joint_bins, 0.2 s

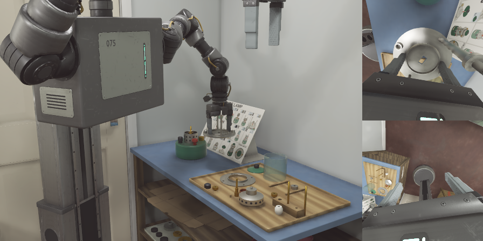R joints 140 -1 -130 70 -75 61 150, 555 -102 607, 0 0 -100, 0 -100 0, 110. L joints 59 117 -112 100 -38 6 40, 61 709 178, 0 0 -100, 55 84 0, 86. Torso joints 892. Base. Camera 832 -853 639, -51 83 -23, 85 52 -2

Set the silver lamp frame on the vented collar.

129 128 128 128 128 129 128 255 125 139 110 110 145 149 79 176 127 128 128 128
